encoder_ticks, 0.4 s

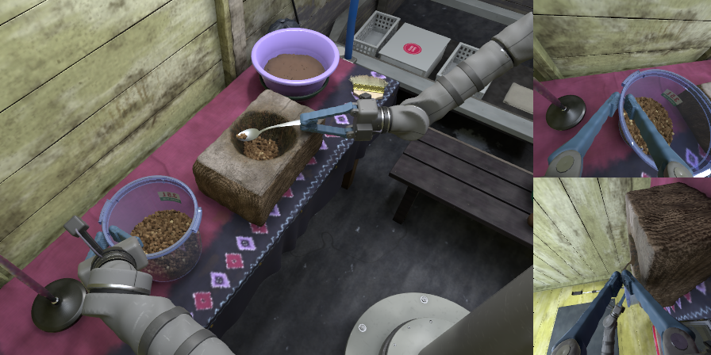R joints 30 43 -83 80 -90 -48 80, 579 -166 156, 86 51 -3, -3 -1 -100, 0. L joints 38 28 -33 54 -120 40 -48, 763 298 159, 70 -35 -61, -45 -89 0, 9. Camera 306 434 850, 31 -49 -81, -85 -52 -2
2392,2535,1103,2959,1024,1504,2953,0,2476,2369,1676,2660,687,2498,1498,9

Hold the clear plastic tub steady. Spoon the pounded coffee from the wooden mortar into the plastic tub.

2349,2514,1127,2930,967,1332,3068,0,2475,2370,1676,2660,686,2498,1495,0
